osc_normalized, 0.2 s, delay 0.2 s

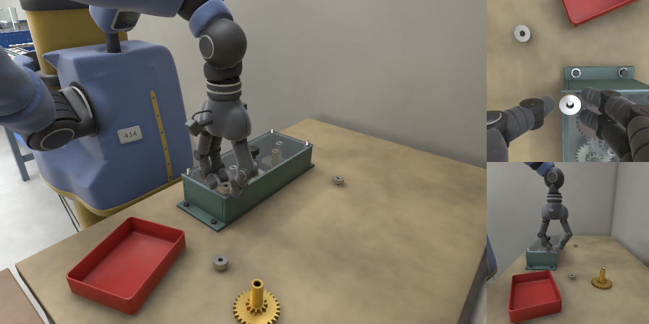R 597 -100 926, 0 0 -100, -100 7 0, 30, tips 0 -27 176, 15 25 178, -15 26 178. Base. Camera 1000 -501 1283, -58 65 -48, 74 67 0

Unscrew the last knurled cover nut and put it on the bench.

[-0.008, -0.007, -0.001, 0.004, 0.001, -0.569, 0.61, 0.000, 0.000, 0.000, 0.000, 0.000, 0.000, 0.000, 0.000, 0.000, 0.000, 0.000, 0.000]
